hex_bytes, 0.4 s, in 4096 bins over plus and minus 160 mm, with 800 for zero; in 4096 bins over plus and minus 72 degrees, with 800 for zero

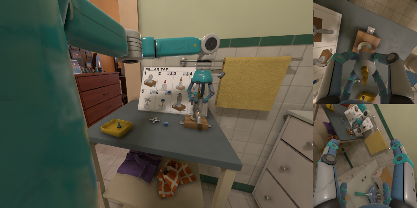R 452 -207 -201, -13 40 90, 97 -11 19, 126, tips 0 -73 123, 72 0 123, 0 72 123, -72 0 123. L 189 137 447, -1 100 0, 78 0 -63, 41, tips 0 26 123, 27 0 123, 0 -28 123, -27 0 123. Head 55 19. Camera 267, 0 33 94, 100 0 0

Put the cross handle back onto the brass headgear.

8008008008008008000008008008008008008008008008008008008008067FD5FD8008008009A880082F80082C8008008007E18007D3800800800800
